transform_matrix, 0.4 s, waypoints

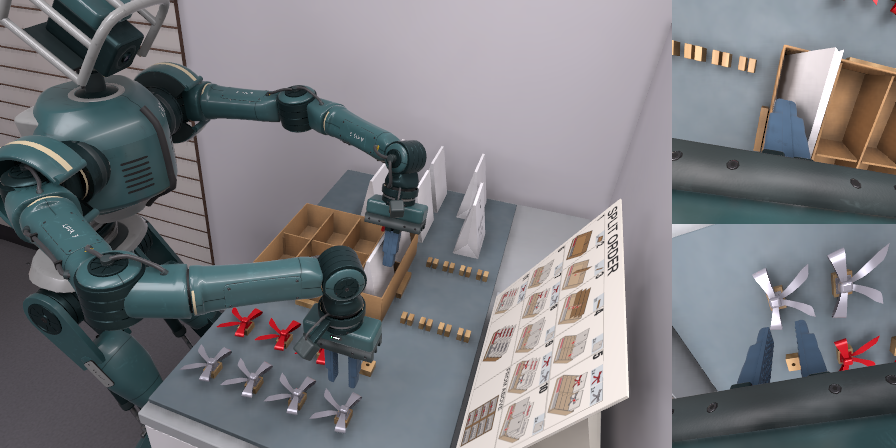R 594 -271 98, 4 0 -100, -99 13 -4, 24. L 613 13 127, -3 -26 -97, -99 13 0, 0. Base. Camera 731 -839 778, -22 80 -55, 96 27 1
right matrix: -0.134 -0.990 0.036 0.594 -0.991 0.135 0.002 -0.271 -0.007 -0.036 -0.999 0.098; gripper: 0.024
left matrix: -0.130 -0.991 -0.034 0.613 -0.957 0.135 -0.257 0.013 0.260 -0.001 -0.966 0.127; gripper: 0.000
base: 0.000 0.000 0.000

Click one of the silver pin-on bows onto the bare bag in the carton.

right matrix: -0.135 -0.991 -0.005 0.600 -0.991 0.135 -0.001 -0.289 0.001 0.005 -1.000 0.078
left matrix: -0.130 -0.991 -0.035 0.613 -0.957 0.135 -0.258 0.014 0.260 0.000 -0.966 0.127
